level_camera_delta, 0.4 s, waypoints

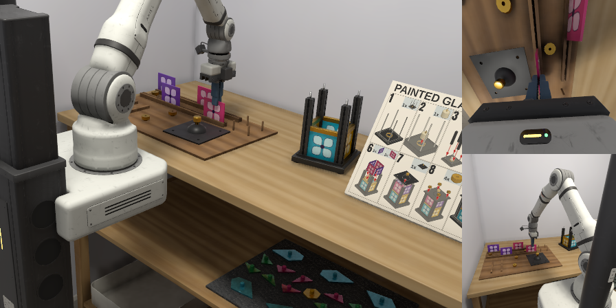R -14 544 1688, 0 100 0, 67 0 74, 3. Base. Camera 626, 2 39 92, 100 -6 0

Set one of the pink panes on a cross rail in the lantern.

R525378486500496500497 B500500500
